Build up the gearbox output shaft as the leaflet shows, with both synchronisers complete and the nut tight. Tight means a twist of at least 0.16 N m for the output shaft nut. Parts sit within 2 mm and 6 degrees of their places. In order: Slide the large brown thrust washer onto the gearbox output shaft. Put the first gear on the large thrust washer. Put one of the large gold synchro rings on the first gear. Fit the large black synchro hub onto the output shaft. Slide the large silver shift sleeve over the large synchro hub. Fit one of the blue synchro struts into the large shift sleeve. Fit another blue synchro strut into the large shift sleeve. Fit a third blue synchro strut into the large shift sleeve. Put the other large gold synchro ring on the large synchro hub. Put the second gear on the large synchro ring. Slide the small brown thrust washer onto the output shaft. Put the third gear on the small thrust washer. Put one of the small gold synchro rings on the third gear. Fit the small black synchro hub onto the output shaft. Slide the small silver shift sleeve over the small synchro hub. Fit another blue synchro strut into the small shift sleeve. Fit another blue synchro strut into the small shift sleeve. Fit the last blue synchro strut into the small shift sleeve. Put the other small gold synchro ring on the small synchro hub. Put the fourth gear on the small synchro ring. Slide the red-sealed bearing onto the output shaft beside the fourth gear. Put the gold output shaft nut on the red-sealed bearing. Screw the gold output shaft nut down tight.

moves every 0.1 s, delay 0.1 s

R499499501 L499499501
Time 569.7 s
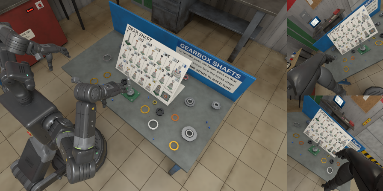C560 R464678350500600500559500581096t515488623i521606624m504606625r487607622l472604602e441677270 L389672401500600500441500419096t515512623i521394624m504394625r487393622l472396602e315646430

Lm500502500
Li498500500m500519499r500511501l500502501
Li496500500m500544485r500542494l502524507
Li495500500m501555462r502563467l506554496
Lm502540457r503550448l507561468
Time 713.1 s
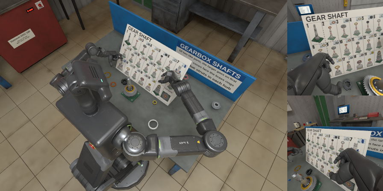C560 R529716410434570529541501591018t515524624i515570625m506544574r490540566l478539559e577681298 L452740460542586470443499418042t515492618i515415618m506456574r490460566l479461560e362727404

hold
hold
hold
hold
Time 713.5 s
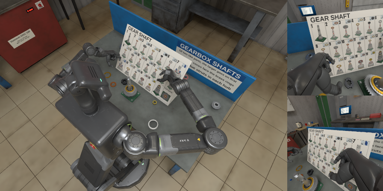C560 R527715408435570530541500591018t515524624i515570625m506544574r490540566l478539559e576681298 L450739457542586471443500418042t515492618i515415618m506456574r490460566l479461560e362727404

hold
hold
R500499498
hold
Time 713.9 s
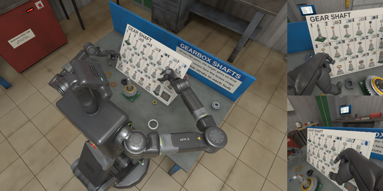C560 R528716409434570529541500591018t515524624i515570625m506544574r490540566l478539559e576681298 L451740459542586470443499418042t515492618i515415618m506456574r490460566l479461560e362727404

hold
hold
R500502500e500508499 L501502500
R500508500e499526500 L500508500e497504502
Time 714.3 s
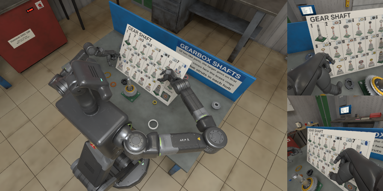C560 R528716409434570529541500591018t515524624i515570625m506544574r490540566l478539559e576682298 L451740459542586470443499418042t515492618i515415618m506456574r490460566l479461560e362728404

R500517499e498544500 L500516499e495510503
R501525499e497554500 L500524499e494516502
R501529499e497555501 L501528499e496519501
R500527500e497549502 L501527499e496520501
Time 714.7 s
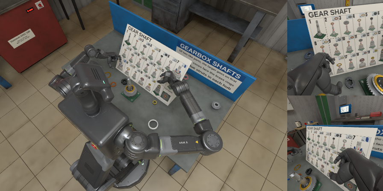C560 R528724409434570529541500591018t515524624i515570625m506544574r490540566l478539559e575701298 L451748459542586470443499418042t515492618i515415618m506456574r490460566l479461560e360733405

R500524500e498544503 L500524499e497519502
R500522499500500500500e498543503 L500521500e497519502
R500520499e497543503 L500519499e497518503
R500514499e498541505 L501514499e497516504
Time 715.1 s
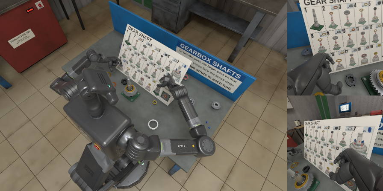C560 R528734409434570529541501591018t515524624i515570625m506544574r490540566l478539559e574719299 L451758459542586470443499418042t515492618i515415618m506456574r490460566l479461560e359741405

R500505499e497530505 Le497508504
Re497515503 L500500500
hold
hold
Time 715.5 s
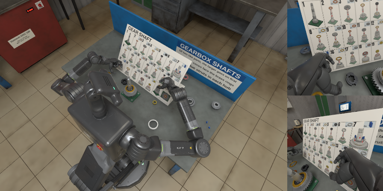C560 R528736409434570529541500591018t515524624i515570625m506544574r490540566l478539559e573727301 L451760459542586471443499418042t515492618i515415618m506456574r490460566l479461560e358743406

hold
hold
L494498503500498500500t500503505i500495507
L486496508500497500500t498509507i500489507
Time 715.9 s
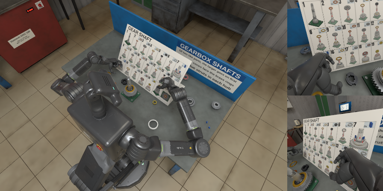C560 R528737409434570529541501591018t515524624i515570625m506544574r490540566l478539559e573727301 L450760459542586471444499417044t515493619i515413621m506456574r490460566l479461560e358743406

R500499499 L477493515500495500500t501514505i500486504
L469491521500493500500t501514501i501487499
L462489527500490500500t503510499
L457489533500489501500t500506499i500496499
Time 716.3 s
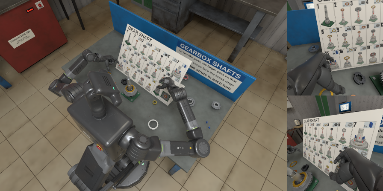C560 R528736409434570529541501591018t515524624i515570625m506544574r490540566l478539559e573727301 L438757467545586475452499412068t516509624i515396624m506456574r490460566l479461560e355741403

L459489540501488501500
L464490546501487501500
L473492553500487501500
L483494557500487501500
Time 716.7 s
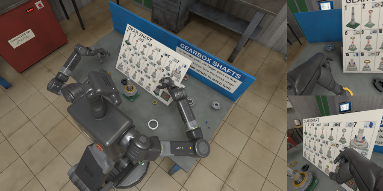C560 R528736409434570529541500591018t515524624i515570625m506544574r490540566l478539559e573727301 L423754486548586483468499405072t515512623i515395624m506456574r490460566l479461560e354737407

L494497559501487500500
L502501559501487500500
L511504558501486501500
L520508555501486501500
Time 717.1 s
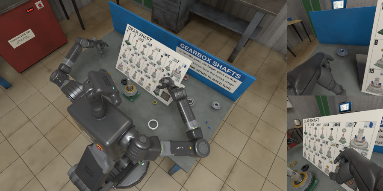C560 R528736409434570529541501591018t515524624i515570625m506544574r490540566l478539559e573727300 L422754510550586492485499401071t515512623i515395624m506456574r490460566l479461560e361730421

L530513550501486501500
L539518544501486500500
L545520537501487500500
L546520530501488501500
